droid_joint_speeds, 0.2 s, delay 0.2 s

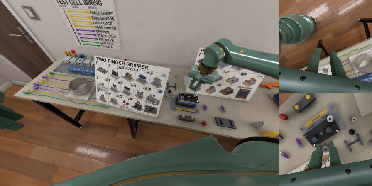R joints 76 80 -77 116 -129 105 -130, 385 -398 154, 0 0 -100, 73 68 0, 17. L joints 92 73 -62 137 160 -137 52, 304 295 296, 0 0 -100, 91 40 0, 25. Torso joints 373. Base. Camera 126 -19 552, 59 -15 -80, -25 -97 0

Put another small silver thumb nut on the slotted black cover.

[-0.16, 0.11, -0.08, -0.07, 0.07, -0.33, -0.22, 1.00, 0.00, 0.00, 0.00, 0.00, 0.00, 0.00, 0.00, 0.78, 0.000, 0.000, 0.000, 0.00]
